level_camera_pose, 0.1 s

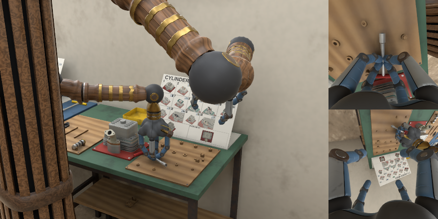R 186 490 1315, -16 82 55, -23 -57 79, 130, tips 0 -75 179, 75 0 179, 0 75 179, -75 0 179. L -44 789 1471, 0 100 0, -13 0 -99, 6, tips 0 13 176, 12 -3 175, 2 -13 175, -11 3 175. Base. Camera 807, 0 36 93, 100 0 0
R547622579484582555477443579130t500500500i500500500m500500500r500500500 L489697618500600500487500401006t500500500i500500500m500500500r500500500 B500500500

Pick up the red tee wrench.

Rr499500500 L489694618499600500488500401000t500479486i470505478m496530477r527496480
